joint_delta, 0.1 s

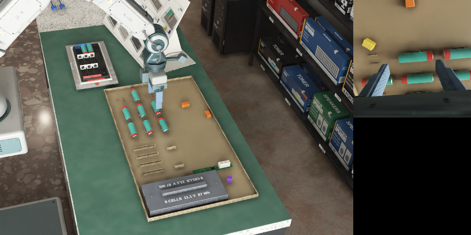R joints 6 39 3 100 -2 41 -3, 588 -40 59, 1 1 -100, 0 -100 -1, 75. Torso joints 548. Base. Camera 219 -1300 1105, 25 71 -65, 95 -30 4

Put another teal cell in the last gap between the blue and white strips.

R506506499494499498494500 B500500500
